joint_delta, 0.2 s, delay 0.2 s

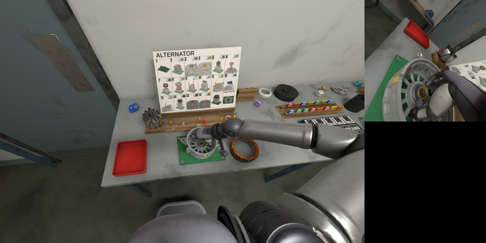R joints 116 69 41 127 -92 -28 -9, 392 -123 53, 0 -1 -100, 49 87 -1, 21, tips 14 16 91, 14 62 91, 5 36 56, -8 35 50. Torso joints 814. Base. Head -6 54. Camera 123 -9 617, 58 -6 -81, -10 -100 0

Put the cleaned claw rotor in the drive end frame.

R566530521525560430482501t500500500i500501500m500500506r500499505 B500500500
